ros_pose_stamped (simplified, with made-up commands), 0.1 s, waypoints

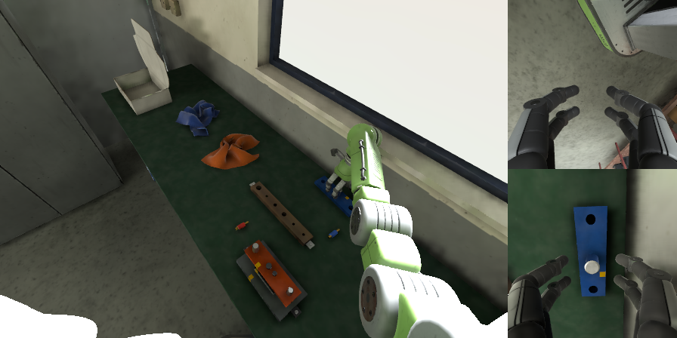R 632 -327 913, 0 0 -100, 55 -84 0, 70, tips 18 -43 147, 18 43 147, -18 42 147, -18 -43 147. L -22 365 574, -31 -1 -95, -60 -78 20, 39, tips 18 28 147, 18 -28 146, -18 -28 146, -18 28 147. Base. Head 0 50. Camera 110 0 1645, 64 0 -77, 0 -100 0
right_pose: {position: {x: 0.6322, y: -0.3269, z: 0.9133}, orientation: {x: -0.958, y: -0.285, z: 0.000, w: 0.002}}
right_gripper: {position: 0.0695}
right_thumb: {thumb_x: 0.0184, thumb_y: -0.0428, thumb_z: 0.1471}
right_index: {index_x: 0.0184, index_y: 0.0428, index_z: 0.1469}
right_middle: {middle_x: -0.0184, middle_y: 0.0424, middle_z: 0.1471}
right_ring: {ring_x: -0.0184, ring_y: -0.0429, ring_z: 0.1469}
left_pose: {position: {x: -0.0223, y: 0.3648, z: 0.5742}, orientation: {x: 0.931, y: -0.330, z: -0.147, w: 0.055}}
left_gripper: {position: 0.0394}
left_thumb: {thumb_x: 0.0184, thumb_y: 0.0278, thumb_z: 0.1468}
left_index: {index_x: 0.0184, index_y: -0.0275, index_z: 0.1463}
left_middle: {middle_x: -0.0184, middle_y: -0.0275, middle_z: 0.1463}
left_ring: {ring_x: -0.0184, ring_y: 0.0281, ring_z: 0.1466}
base: {forward: 0.0000, left: 0.0000, turn_left: 0.000}
head: {pan: 0.002, tilt: 0.872}

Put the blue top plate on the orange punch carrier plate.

right_pose: {position: {x: 0.6324, y: -0.3272, z: 0.9044}, orientation: {x: -0.959, y: -0.285, z: 0.000, w: 0.004}}
right_gripper: {position: 0.0691}
right_thumb: {thumb_x: 0.0184, thumb_y: -0.0430, thumb_z: 0.1471}
right_index: {index_x: 0.0184, index_y: 0.0431, index_z: 0.1469}
right_middle: {middle_x: -0.0184, middle_y: 0.0428, middle_z: 0.1471}
right_ring: {ring_x: -0.0184, ring_y: -0.0432, ring_z: 0.1470}
left_pose: {position: {x: -0.0229, y: 0.3652, z: 0.5740}, orientation: {x: 0.930, y: -0.333, z: -0.146, w: 0.053}}
left_gripper: {position: 0.0399}
left_thumb: {thumb_x: 0.0184, thumb_y: 0.0280, thumb_z: 0.1469}
left_index: {index_x: 0.0184, index_y: -0.0278, index_z: 0.1467}
left_middle: {middle_x: -0.0184, middle_y: -0.0278, middle_z: 0.1467}
left_ring: {ring_x: -0.0184, ring_y: 0.0282, ring_z: 0.1462}
head: {pan: -0.003, tilt: 0.869}
